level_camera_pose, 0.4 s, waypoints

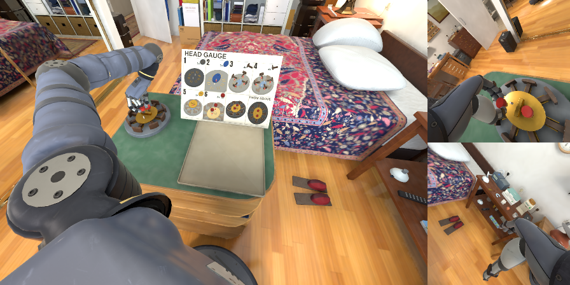R 476 261 163, 0 100 0, 97 0 23, 96, tips 15 -12 123, 21 106 124, 4 106 125, -13 107 122, -28 104 102. L -312 455 577, 0 100 0, 75 0 66, 18, tips 15 -30 124, 23 -63 125, 6 -63 125, -10 -42 56, -22 -42 51. Base. Camera 555, 0 77 64, 100 0 0
R619565291500600500597500523096t500500500i500500500m500500500r500500500l500500500 L422614394500600500575500566018t500500500i500500500m500500500r500500500l500500500 B500500500

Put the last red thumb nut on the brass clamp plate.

L420618395500600500570500571003t500489497i499505499m500506498
